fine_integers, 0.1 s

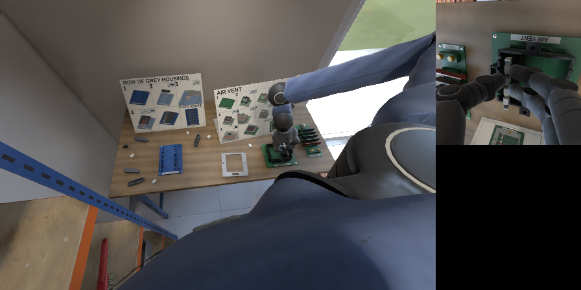R 378 -571 928, -13 -33 -93, 33 87 -36, 3, tips 0 -16 176, 15 10 178, -15 10 178. Camera 116 -42 1720, 47 -24 -85, -47 -88 0
37777,-57088,92772,-5461,-29731,5466,324,0,-1559,17595,1517,986,17776,-1517,1045,17753

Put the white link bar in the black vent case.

37750,-57035,92425,-5479,-29747,5626,0,0,-724,17299,1517,347,17504,-1517,410,17487
